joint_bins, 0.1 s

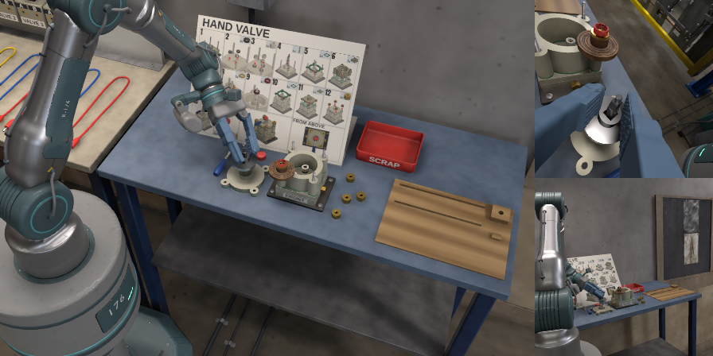R joints -72 31 114 -53 73 -39, 338 339 87, 63 -52 -57, -60 -80 7, 25. Torso joints 110. Base. Camera 730 -508 1055, -24 62 -75, 94 35 -1

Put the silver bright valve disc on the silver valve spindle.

128 130 128 127 127 130 42 128 128 128 128
